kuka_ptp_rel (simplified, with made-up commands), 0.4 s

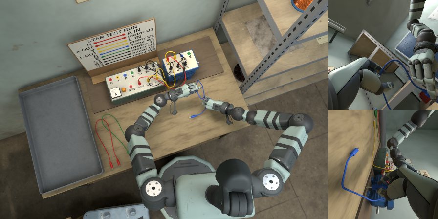R joints 86 47 45 108 -24 9 -149, 507 -95 917, 68 18 -71, 3 96 28, 0, tips 9 33 103, 17 50 105, 6 38 52, -8 36 47. L joints 65 19 60 55 -63 -33 -80, 544 -44 1001, 21 -91 -36, -8 36 -93, 16, tips 12 -20 104, 12 -60 105, 6 -37 61, -8 -34 54. Torso joints 814. Base. Camera 147 166 2268, 24 -2 -97, -10 -100 0

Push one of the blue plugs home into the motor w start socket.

R: GRIP(0.2)
L: PTP_REL {A1 1.19, A2 2.15, A3 -1.20, A4 2.72, A5 -0.66, A6 0.42, A7 -0.14}
L: GRIP(17.9)
L: SET_middle({middle_x 0.0, middle_y 0.7, middle_z 1.0})
